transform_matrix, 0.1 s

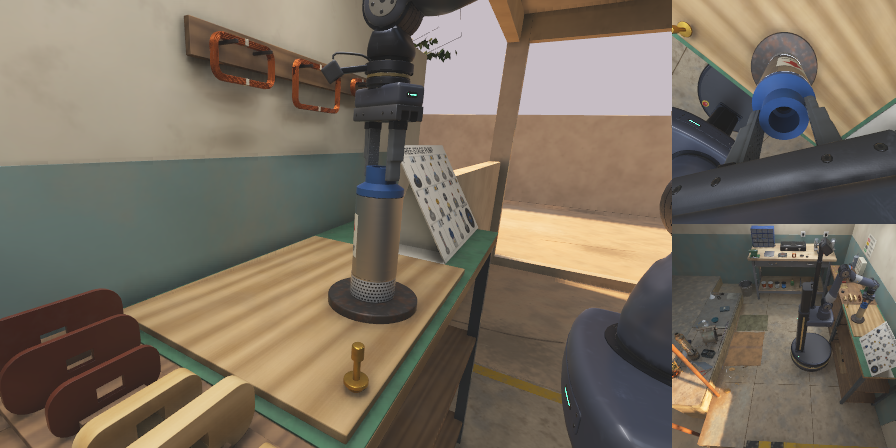R 454 3 232, 0 0 -100, 86 -51 0, 46. Base. Camera 237 497 281, 50 -83 -25, -85 -52 4
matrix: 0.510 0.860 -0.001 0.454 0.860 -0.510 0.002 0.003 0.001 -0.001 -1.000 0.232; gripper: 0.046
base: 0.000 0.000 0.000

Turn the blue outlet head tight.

matrix: 0.842 0.540 0.000 0.454 0.540 -0.842 0.001 0.003 0.000 -0.001 -1.000 0.232; gripper: 0.042
